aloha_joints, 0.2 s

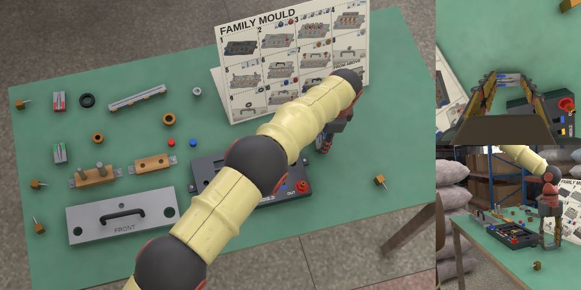R joints 72 61 17 48 0 54 50, 275 -749 34, 0 0 -100, -84 54 0, 55. Torso joints 284. Base. Camera -99 -149 1433, 33 -23 -91, -56 -83 1
[1.258, 1.073, 0.293, 0.834, 0.006, 0.939, 0.878, 0.42, 0.284, 0.000, 0.000, 0.000]

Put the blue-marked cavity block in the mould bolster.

[1.257, 1.051, 0.293, 0.846, 0.005, 0.950, 0.871, 0.35, 0.284, 0.000, 0.000, 0.000]
